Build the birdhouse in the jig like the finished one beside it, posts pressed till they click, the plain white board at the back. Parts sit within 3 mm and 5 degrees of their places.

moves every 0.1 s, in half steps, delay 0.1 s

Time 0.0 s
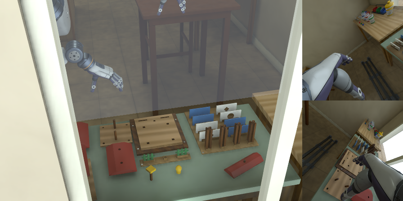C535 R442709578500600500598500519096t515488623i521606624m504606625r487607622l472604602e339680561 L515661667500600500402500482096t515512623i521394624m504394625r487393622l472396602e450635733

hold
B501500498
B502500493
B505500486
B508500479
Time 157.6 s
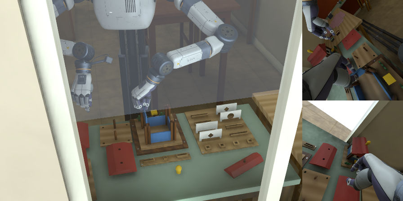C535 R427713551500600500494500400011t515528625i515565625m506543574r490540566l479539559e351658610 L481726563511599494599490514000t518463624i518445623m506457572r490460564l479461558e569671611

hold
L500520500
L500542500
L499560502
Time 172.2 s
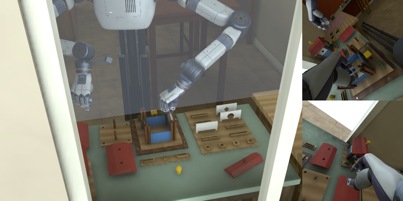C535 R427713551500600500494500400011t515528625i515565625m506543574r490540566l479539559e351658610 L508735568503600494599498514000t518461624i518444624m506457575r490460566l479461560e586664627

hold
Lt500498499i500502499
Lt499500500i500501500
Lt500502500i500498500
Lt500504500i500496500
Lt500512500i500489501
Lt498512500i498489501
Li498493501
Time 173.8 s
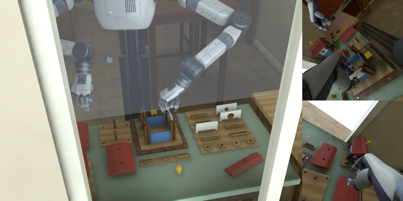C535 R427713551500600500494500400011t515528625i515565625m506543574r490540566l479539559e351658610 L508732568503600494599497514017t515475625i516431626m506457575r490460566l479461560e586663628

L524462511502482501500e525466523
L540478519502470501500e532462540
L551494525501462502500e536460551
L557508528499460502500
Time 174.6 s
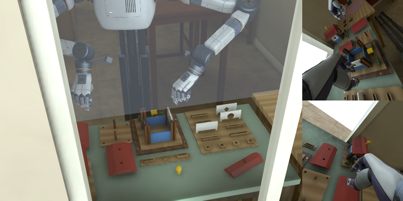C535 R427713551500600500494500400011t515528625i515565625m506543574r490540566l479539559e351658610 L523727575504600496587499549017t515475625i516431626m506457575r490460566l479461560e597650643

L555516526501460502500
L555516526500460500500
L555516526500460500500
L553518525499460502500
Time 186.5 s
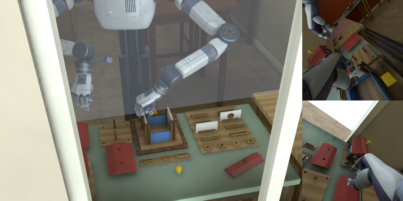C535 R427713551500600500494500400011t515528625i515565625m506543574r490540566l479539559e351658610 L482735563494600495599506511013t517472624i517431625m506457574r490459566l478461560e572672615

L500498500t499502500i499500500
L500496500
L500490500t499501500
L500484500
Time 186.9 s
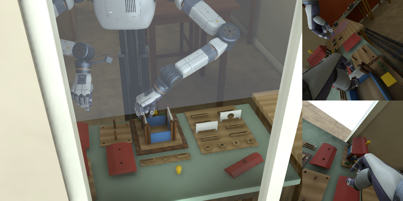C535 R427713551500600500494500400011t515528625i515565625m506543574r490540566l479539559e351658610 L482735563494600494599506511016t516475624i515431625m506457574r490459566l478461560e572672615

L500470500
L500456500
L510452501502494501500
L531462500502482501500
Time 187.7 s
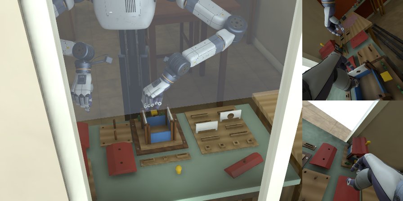C535 R427713551500600500494500400011t515528625i515565625m506543574r490540566l479539559e351658610 L492724564495600495595506531017t515476624i515431625m506457574r490459566l478461560e580666620

L563502503502460501500
L564502501502458499500
L564502501502458499500
L563502503502458499500
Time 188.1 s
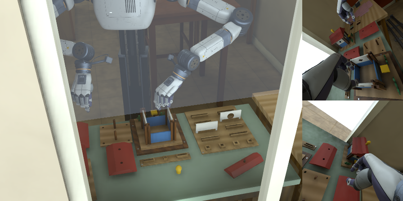C535 R427713551500600500494500400011t515528625i515565625m506543574r490540566l479539559e351658610 L504725564497600495583506556017t515476624i515431625m506457574r490459566l478461560e588661629

L563500503502460501500
L564500501502460501500
L564502501502458501500
L564502501502458499500
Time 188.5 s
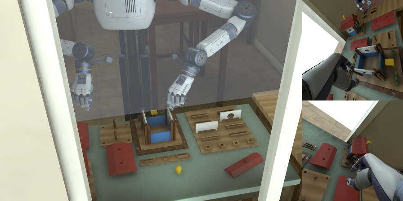C535 R427713551500600500494500400011t515528625i515565625m506543574r490540566l479539559e351658610 L517725565498600496564505576017t515476624i515431625m506457574r490459566l478461560e593657637

L564502501502458499500
L564504501502460501500
L564508501502458501500
L562512503504460501500
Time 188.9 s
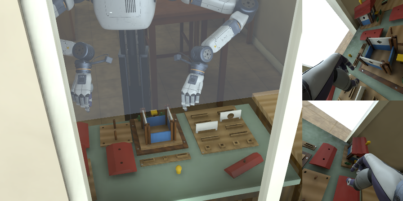C535 R427713551500600500494500400011t515528625i515565625m506543574r490540566l479539559e351658610 L529725565499600496540504591017t515476624i515431625m506457574r490459566l478461560e596653643

L558520501502460499500
L553532502502458499500
L545544502502458499500
L535552501502458501500
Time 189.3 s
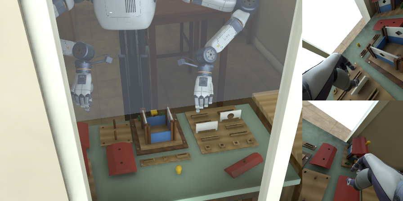C535 R427713551500600500494500400011t515528625i515565625m506543574r490540566l479539559e351658610 L540730565499600498513502599017t515476624i515431625m506457574r490459566l478461560e597651647

L523556500502460501500
L513556499502462499500
L504548499502472499500
L502538501501482498500
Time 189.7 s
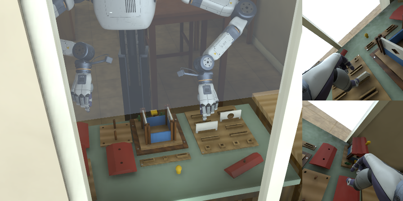C535 R427713551500600500494500400011t515528625i515565625m506543574r490540566l479539559e351658610 L545741566500600500487500599017t515476624i515431625m506457574r490459566l478461560e595658646

L500526500500492500500
hold
hold
hold
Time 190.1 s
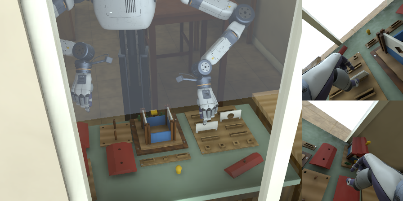C535 R427713551500600500494500400011t515528625i515565625m506543574r490540566l479539559e351658610 L545745565500600500482500598017t515476624i515431625m506457574r490459566l478461560e593663645

L500512500t500495500i500504500
L500524500e493508494
L499530502t500495500i500504500
L500524500t500496500i500505500
L500518500t500499500i500502500
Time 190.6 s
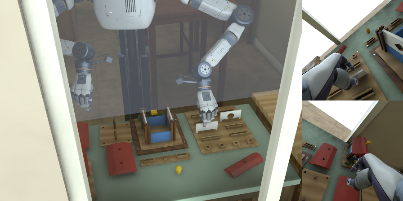C535 R427713551500600500494500400011t515528625i515565625m506543574r490540566l479539559e351658610 L545748566500600500482500598010t515471624i516434625m506457574r490459566l478461560e593664645

L500510500t500494498i500506498m500500498r500500498l501500498
Lt500498500i500502500m499500500r500501500l501500500
Lt500495499i500505499m500500498r500500499l500500499
Lt500495499i501506499m500500497r500500497l500500497
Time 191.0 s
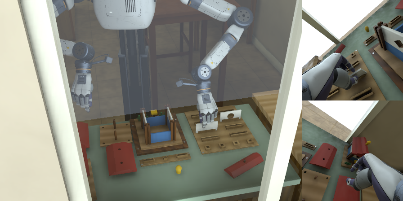C535 R427713551500600500494500400011t515528625i515565625m506543574r490540566l479539559e351658610 L545751566500600500482500598003t515466623i516440624m506457573r490460565l479461559e592666645

Lt499500500i500501500m500500501r500500501l500500501
Lt499503501i499496501
Lt502497500i501504499
Li501504499
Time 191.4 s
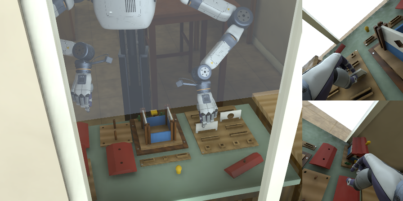C535 R427713551500600500494500400011t515528625i515565625m506543574r490540566l479539559e351658610 L545751566500600500482500598001t515465624i516441625m506457574r490460565l479461559e592666645

hold
Lt501495499i501504498
Lt501495499
Lt502496499i501504499
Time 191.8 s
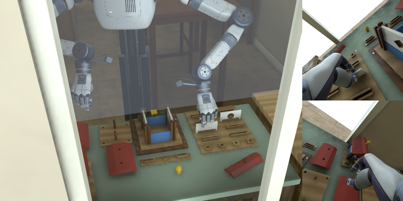C535 R427713551500600500494500400011t515528625i515565625m506543574r490540566l479539559e351658610 L545751566500600500482500598000t517462624i517444624m506457574r490460566l479461560e592666645

hold
Lt502496499
hold
hold
L500492500
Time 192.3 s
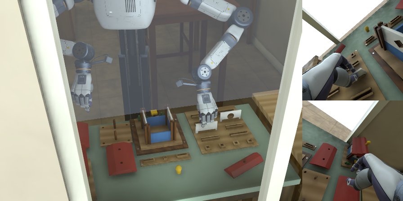C535 R427713551500600500494500400011t515528625i515565625m506543574r490540566l479539559e351658610 L545751566500600500482500598000t518462624i517444624m506457574r490460566l479461560e592666645

L500484500
L500470500
L500460500
L502446501501500498500
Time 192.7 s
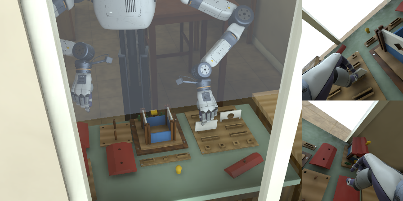C535 R427713551500600500494500400011t515528625i515565625m506543574r490540566l479539559e351658610 L545747566500600500482500598000t518462624i517444624m506457574r490460566l479461560e593664645

L500436500503500497500
L497418497504502495500
L489406495504502495500
L470402490504504493500
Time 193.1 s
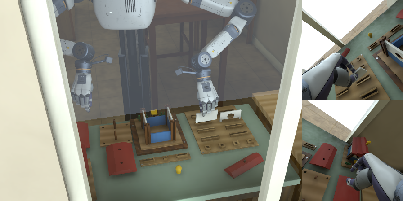C535 R427713551500600500494500400011t515528625i515565625m506543574r490540566l479539559e351658610 L545733565502600501482499598000t518462624i517444624m506457574r490460566l479461560e595658645

L449410482504504493500
L421432472504504493500e466538435
L402460464504502493500
L389482459504502493500
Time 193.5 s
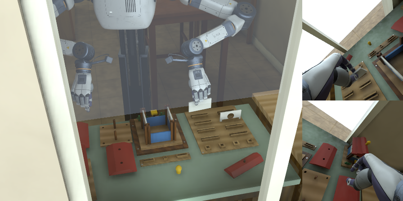C535 R427713551500600500494500400011t515528625i515565625m506543574r490540566l479539559e351658610 L534718562507600503485498599000t518462624i517444624m506457574r490460566l479461560e593659639

L387494458504504493500
L390498461505504491500
L394500464504504493500
L406500466502502492500e414528428
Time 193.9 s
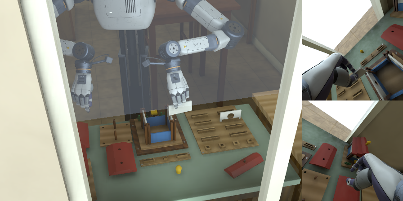C535 R427713551500600500494500400011t515528625i515565625m506543574r490540566l479539559e351658610 L512716554512599506487495599000t518462624i517444624m506457574r490460566l479461560e577672621

L417504471502502494500e423516439
L432504475502502494500
L445508481
L462512487
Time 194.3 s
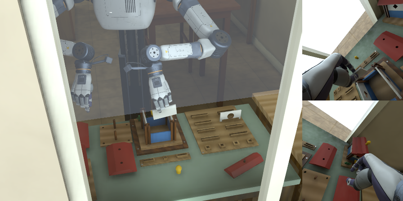C535 R426713551500600500494500400011t515528625i515565625m506543574r490540566l479539559e351658610 L497717548517598508488494599000t518462624i517444624m506457574r490460566l479461560e562676608

L477514492
L491510495500500500500
hold
hold
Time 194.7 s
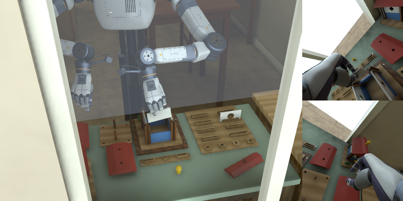C535 R427713551500600500494500400011t515528625i515565625m506543574r490540566l479539559e351658610 L493719547517598508488494599000t518462624i517444624m506457574r490460566l479461560e556678605

hold
L501500502494506498500
L499500504491510495500
L499504504491508495500
L499508502
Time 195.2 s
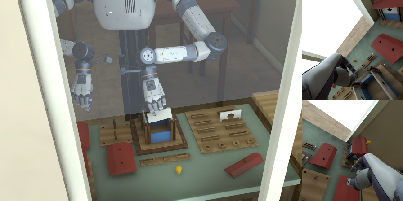C535 R427713551500600500494500400011t515528625i515565625m506543574r490540566l479539559e351658610 L493719547519598504492498600000t518462624i517444624m506457574r490460566l479461560e557678606

L500512500
L500514500
L500512500
L500512500
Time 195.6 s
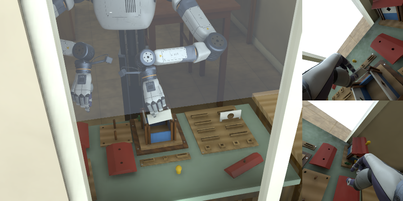C535 R427713551500600500494500400011t515528625i515565625m506543574r490540566l479539559e351658610 L493721547519598502492499600000t518462624i517444624m506457574r490460566l479461560e557679607

L498508499499500502500
L496504499499500504500
L498502499498500506500
L502502501500500508500
